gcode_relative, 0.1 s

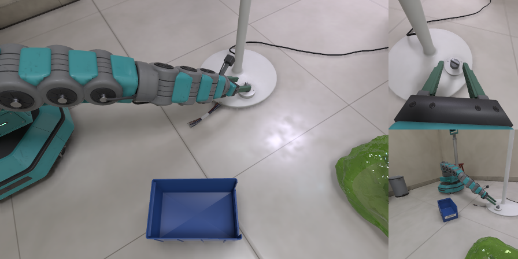R 297 833 87, -17 77 -61, 98 21 -1, 48. Camera 706 447 716, -46 20 -86, 51 86 -8

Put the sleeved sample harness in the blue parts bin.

G91 G1 X-1.7 Y-22.5 Z4.9 A-0.3 B-0.2 C1.3 S48.1
